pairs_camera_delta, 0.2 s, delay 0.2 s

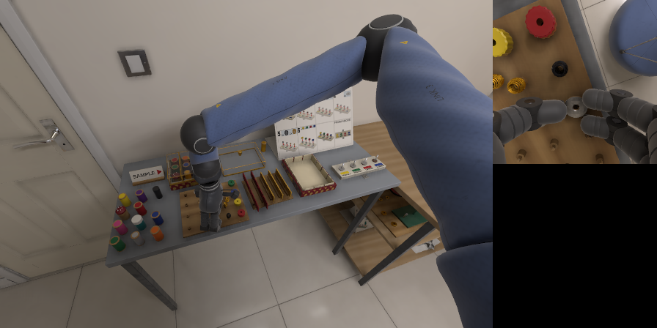R -107 192 713, 0 73 69, -13 68 -72, 15, tips 0 -20 158, 15 17 160, -15 17 160. Base. Head 4 43. Camera 658, 0 -72 -69

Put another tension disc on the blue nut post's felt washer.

position x=+44 y=-44 z=-16 rotation rx=+0.0 ry=+1.1 rz=+1.2 grip=-15 thumb thumb_x=+0 thumb_y=+2 thumb_z=-1 index index_x=+0 index_y=-3 index_z=-1 middle middle_x=+0 middle_y=-3 middle_z=-1 | base forward=+0 left=+0 turn_left=+0.0 | head pan=-0.1 tilt=+0.0
